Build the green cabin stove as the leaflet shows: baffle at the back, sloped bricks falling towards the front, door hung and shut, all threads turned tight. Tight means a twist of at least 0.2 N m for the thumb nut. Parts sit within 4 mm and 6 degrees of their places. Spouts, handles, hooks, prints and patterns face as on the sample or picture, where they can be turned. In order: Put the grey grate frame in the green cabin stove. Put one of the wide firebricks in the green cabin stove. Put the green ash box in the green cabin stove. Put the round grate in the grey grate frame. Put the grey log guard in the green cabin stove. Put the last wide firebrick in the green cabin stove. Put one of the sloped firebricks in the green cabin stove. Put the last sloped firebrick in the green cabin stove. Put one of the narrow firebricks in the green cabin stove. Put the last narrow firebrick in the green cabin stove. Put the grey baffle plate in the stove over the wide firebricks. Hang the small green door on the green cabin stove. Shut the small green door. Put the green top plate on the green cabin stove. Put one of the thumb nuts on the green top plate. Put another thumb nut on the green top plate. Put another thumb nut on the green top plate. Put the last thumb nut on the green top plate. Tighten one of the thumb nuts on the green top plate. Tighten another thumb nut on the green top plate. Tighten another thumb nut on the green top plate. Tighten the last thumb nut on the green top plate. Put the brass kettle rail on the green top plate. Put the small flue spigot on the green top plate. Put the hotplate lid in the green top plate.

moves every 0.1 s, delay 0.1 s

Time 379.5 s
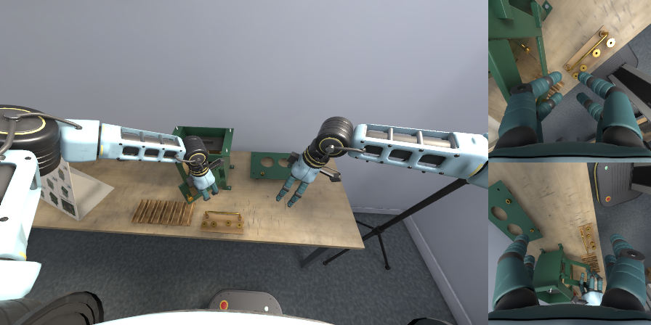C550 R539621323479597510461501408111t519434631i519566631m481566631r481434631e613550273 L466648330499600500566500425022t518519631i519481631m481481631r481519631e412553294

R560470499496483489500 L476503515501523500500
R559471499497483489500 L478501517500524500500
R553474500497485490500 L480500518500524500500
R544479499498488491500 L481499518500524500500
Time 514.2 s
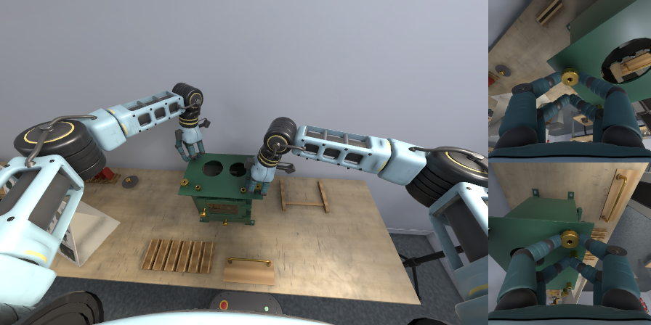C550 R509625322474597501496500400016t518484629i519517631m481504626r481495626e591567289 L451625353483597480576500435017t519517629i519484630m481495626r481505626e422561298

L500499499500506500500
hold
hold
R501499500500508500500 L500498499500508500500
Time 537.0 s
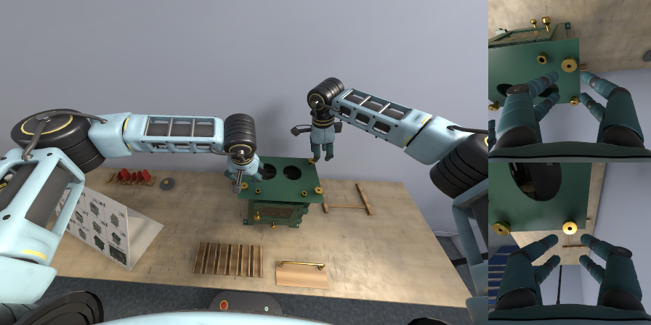C550 R568616350526597498509500600031t518476631i519523631m481523631r481477631e596558287 L502617327504597526401500517031t519523631i519477631m481477631r481523631e425557299

hold
hold
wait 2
R500500499500495500500 L500509499500504500500
R500502500500489500500 L501519499500506500500
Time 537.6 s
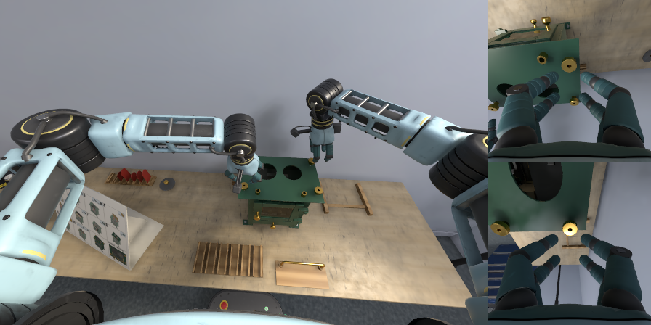C550 R567617350526596498507500600031t518476631i519523631m481523631r481477631e595558287 L502617327504597526401500517031t519523631i519477631m481477631r481523631e425557299

R500504501500483500500 L501523499500506500500
R500506502500479500500 L500520499
R500506502500477500500 L499512499
R500507502500477500500 L499506498
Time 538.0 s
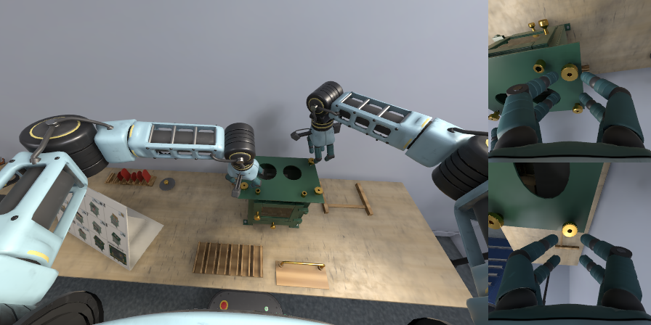C550 R568618351526597502490500600031t518476631i519523631m481523631r481477631e597558287 L503623327506597525403500523031t519523631i519477631m481477631r481523631e425560299

R499507501500479500500
R499508501500483500500
R500511500501489500500
R500513499
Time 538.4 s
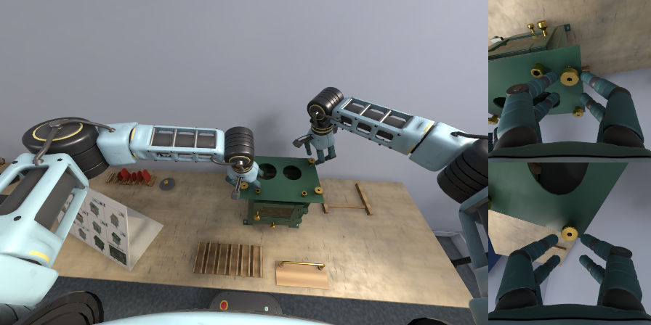C550 R568621352525597509465500594031t518476631i519523631m481523631r481477631e599559285 L502625327506597525403500523031t519523631i519477631m481477631r481523631e425561299

R500511499
hold
R499501499
hold
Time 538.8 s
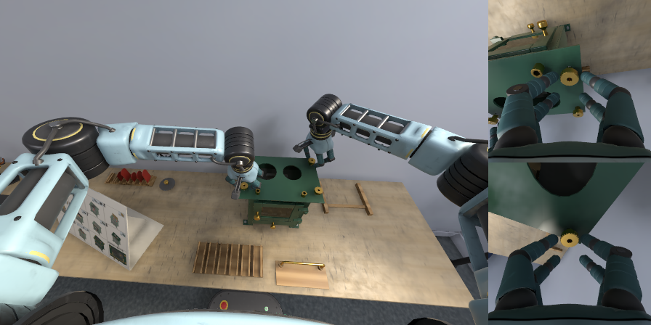C550 R568625353524596510461500592031t518476631i519523631m481523631r481477631e599561285 L502625327506597525403500523031t519523631i519477631m481477631r481523631e425561299

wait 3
R499499499
hold
hold
Rt500505500i500495500m500496500r500505500 L500499499500501500500t500496500i500504500m500504500r500496500
R499499498500502500500 L500499499500502500500
R500499498500507500500i500495500m500496500 L500499499500507500500t500496500i500504500m500504500r500496500
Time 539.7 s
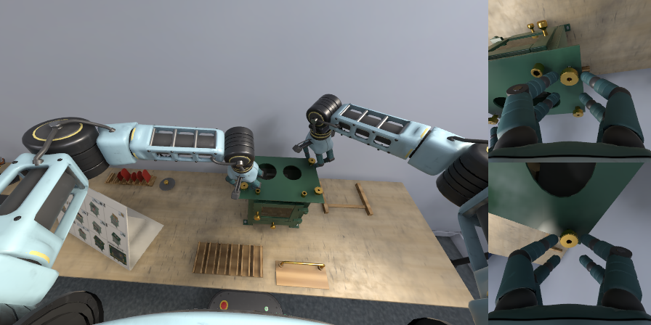C550 R568625353524596511461500592029t518477631i519523631m481523631r481478631e599561285 L503625327506597525403500523030t519523631i519477631m481477631r481523631e425561299

R500499497500514500500t500505500i500495500m500496500r500505500 L501500499500514500500t500496500i500504500m500504500r500496500
R500499496500526500500t501500500m500496500 L502500498500526500500t500496500i500504500m500504500r500496500
R500499494500538500500t500505498i500492497m500493498r500507498 L503500497500538500500t500496499i500507498m500507498r500493498e493497498
R499500492500551500500t500515494i500477489m500479491r500521490e483501510 L504499495500551500500t500486494i500524490m500522490r500478490
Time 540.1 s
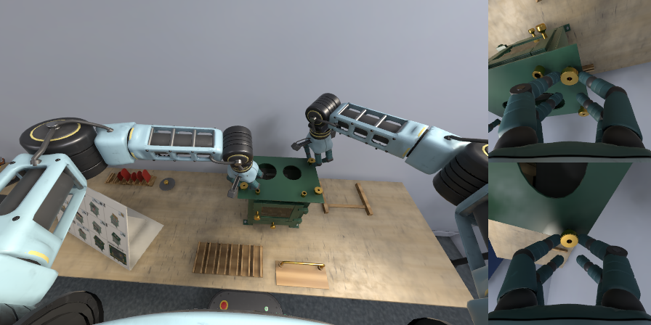C550 R568624352525597507476500597021t519481631i519518632m481518631r481483631e597561286 L503625327510597524407500538022t519518631i519481631m481482631r481518631e423561298

R499500491500561500500t500523489i500466481m500470483r500530482 L505499494500561500500t500477488i500536479m500533480r500467480
R497499490500567500500t500521491i500469483m500477487r500523486 L504499492500567500500i500534480m500527483r500473483
R495499491500569500500i500470485m500484491r500516491 L503499491500569500500t500479490i500533482m500519489r500481489
R493499492500569500500t500518493i500472486m500486493r500514493 L501499490500570500500t499481492i500531484m500517491r500484491
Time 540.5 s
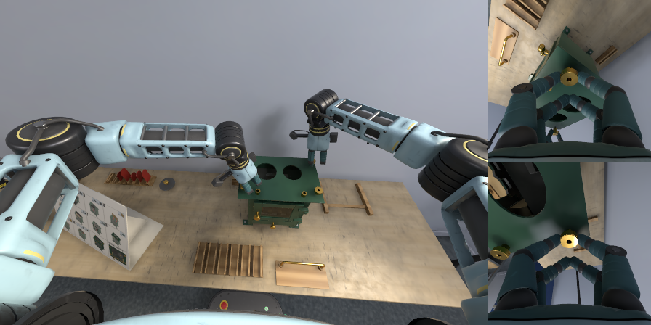C550 R568624350525597492532500595017t519483630i519516631m481506626r481495626e592561288 L505625325521597515442500582017t519516630i519483631m481495626r481505626e420560297

R492499493500569500500i500473487m500487493r500513493 L500499490500570499500t499482493i500530485m500516492r500485492
R491499494500569500500t500516494i500474488m500488494r500512494 L498498490500570499500t499483493i500529485m500515492r500485492
R490499496500569500500i500475489m500489495r500511495 L496499490500570499500t500484494i500527487m500513493r500487493
R490499498500569500500t500514495i500476489m500490495r500509495 L494499491501570500500t500485494i500525488m500512494r500488494
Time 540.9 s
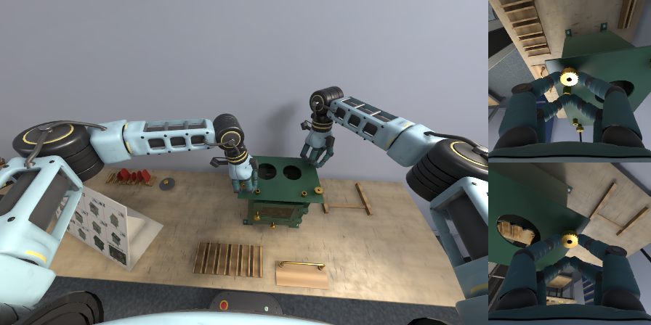C550 R565625347508597475595500531017t519483630i519517631m481506627r481495626e590564289 L506625321524597491531501595017t518516630i519483631m481495627r481506626e422562297

R490499500500570500500t500513496i500477490m500492496r500508496 L493499492501570500500t500486495i500524489m500510495r500490495
R491499501500570500500t500512496i500479491m500493497r500507497 L492499494500570500500t500487495i500522490m500509495r500491496
R492499503500570500500t500511496i500480491m500494497r500505497 L490499495500570500500i500521491m500508496r500492496
R493499504500569501500t500510496i500482492m500496498r500504498 L490499497500570500500t500488496r500492497
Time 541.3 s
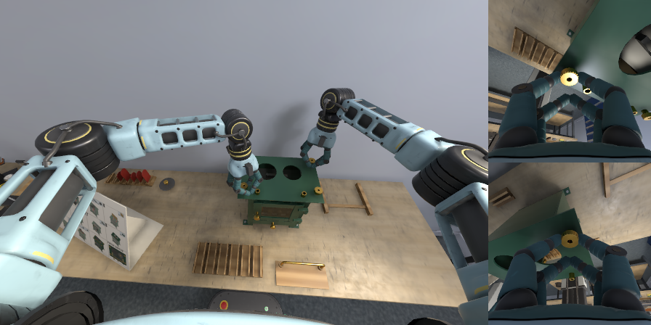C550 R561625347488597478587500451018t519483631i519517631m481507627r481495627e594566287 L503625319510597477591500541018t519516630i519483631m481495627r481506627e428563299

R494499506500569501500t500509497i500483494m500497499r500503499 L490499499500570500500i500520492m500507497r500493497
R495499507500570501500t500508497i500484494m500498499r500502499 L490499501500570500500
R497499507500570500500 L491499503500570500500t500489496i500519492m500506497
R499499507500570500500 L492499505500570500500i500518492m500505497r500494497
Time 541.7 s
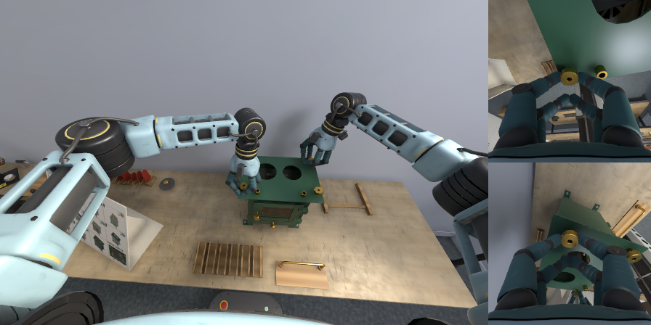C550 R559625350475597494522500403018t519483631i519518631m481507627r481494627e602567282 L500625319490597476592500460018t519517630i519483631m481494627r481506627e435562301

R500499507500569501500 L493499506500569500500t500490497i500517493m500505498r500495498
R502499506500569501500 L494499507500569500500t500491497m500504498r500496498e505489501
R503499506500570501500 L496499508500569500500i500516494e502487501
R505499505500570500500t500510497i500483493m500496498r500504498e501495500 L498499508500570500500m500503499r500497499
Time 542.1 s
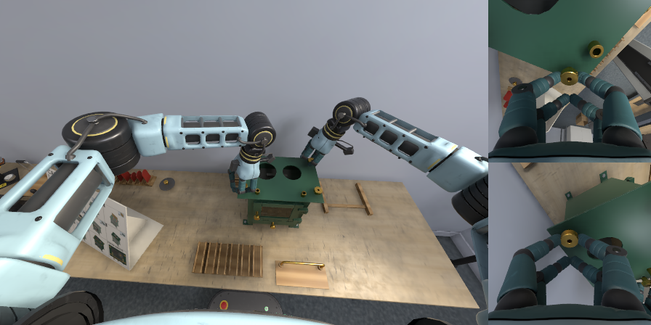C550 R560625353478597512452500412018t519483631i519517631m481507627r481494627e607567277 L497625321477597489542500409018t519517630i519482631m481494627r481506627e439559301

R506499503500570500500 L500499508500570500500t500491497i500515494
R507499502501570500500 L502499508500570500500
R507500500501569500500 L503499507500568500500r500497499
R506499498501563500500 L505500505500562500500i500514495m500503499r500498499
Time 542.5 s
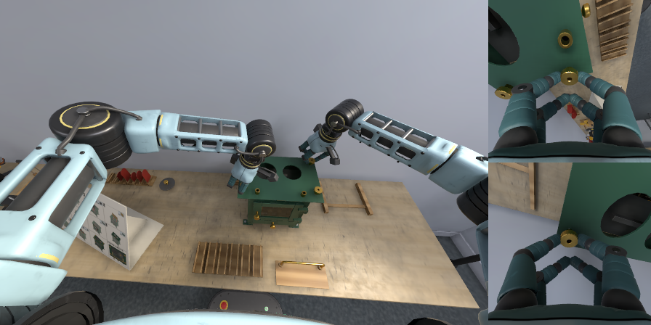C550 R563625355497597525401500486018t519482631i519517631m481507627r481494627e607566278 L498625325477597512452500412018t519517631i519483631m481493628r481507627e437555302

R505500497500554500500 L505500503500553500500t500492498m500502499
R503500497500536500500 L503500501500535500500
L501500500500518500500
Li500513495r500498499
